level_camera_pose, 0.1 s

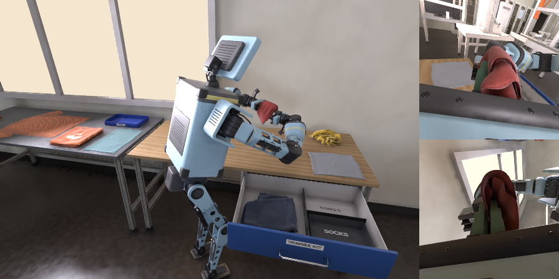R 344 555 1476, -72 3 69, -69 1 -72, 7. L 382 507 1475, 71 5 -70, -70 -1 -71, 6. Base. Camera 1031, -1 44 90, 100 3 0
R586639619428503569431501428007 L596627619571505430430499429006 B500500500

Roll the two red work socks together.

R586640619428503569431501428006
